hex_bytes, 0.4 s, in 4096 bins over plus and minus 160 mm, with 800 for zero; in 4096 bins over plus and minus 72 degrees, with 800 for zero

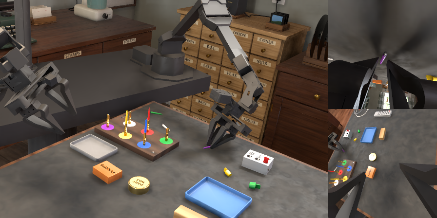R -163 396 747, 64 77 1, -17 15 -97, 66. L 194 581 1037, -55 78 -29, 46 0 -89, 17. Camera 597, 4 42 90, 100 -10 0

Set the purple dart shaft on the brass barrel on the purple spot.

8008008008008008000006B47F46E886B91B843BEB
